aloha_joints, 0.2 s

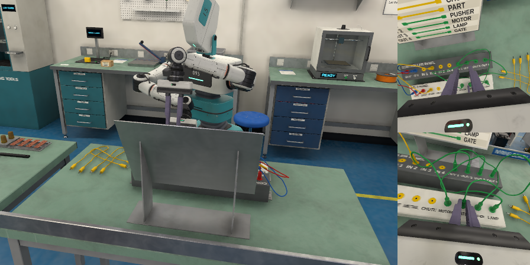R joints 83 -4 -100 95 -147 69 83, 494 190 75, 66 37 -65, 50 -86 1, 12. L joints 108 33 -86 67 -94 102 62, 600 268 265, 20 12 -97, 49 -87 0, 30. Torso joints 359. Base. Camera 1434 1078 725, -71 -58 -39, -64 77 3
[1.883, 0.568, -1.502, 1.166, -1.635, 1.786, 1.088, 0.24, 1.454, -0.067, -1.750, 1.651, -2.569, 1.204, 1.446, 0.10, 0.359, 0.000, 0.000, 0.000]

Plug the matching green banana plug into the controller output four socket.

[1.880, 0.563, -1.503, 1.151, -1.635, 1.784, 1.078, 0.24, 1.435, -0.076, -1.765, 1.615, -2.559, 1.185, 1.433, 0.00, 0.358, 0.000, 0.000, 0.000]
